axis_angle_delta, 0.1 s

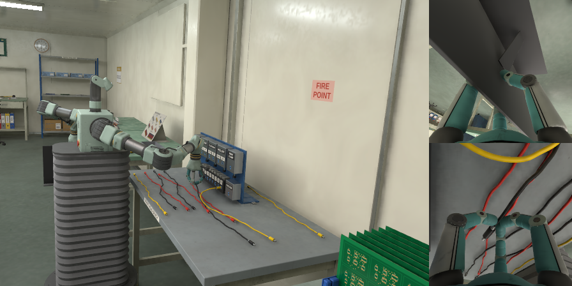R 521 -306 54, 0 3 -100, -100 1 0, 2, tips 0 -15 133, 6 4 132, -5 3 133. L -64 678 51, -2 25 -97, 3 -97 -25, 0, tips 0 7 146, 5 -6 146, -4 -6 145. Base. Camera -179 -2113 650, 40 90 -18, 91 -40 6

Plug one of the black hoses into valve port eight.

right position: 0.0 -0.4 0.2; rotation: -0.01 0.01 -1.00 8.1; gripper: 0.0; thumb: 0.0 0.5 -0.3; index: -0.6 -0.4 -0.4; middle: 0.6 -0.3 -0.4
left position: 0.0 -0.1 0.4; rotation: 1.00 -0.06 0.05 0.2; gripper: 5.7; thumb: 0.0 -3.7 -3.2; index: -4.0 2.7 -4.9; middle: 3.8 2.6 -4.6
base: 0.0 0.0 0.0
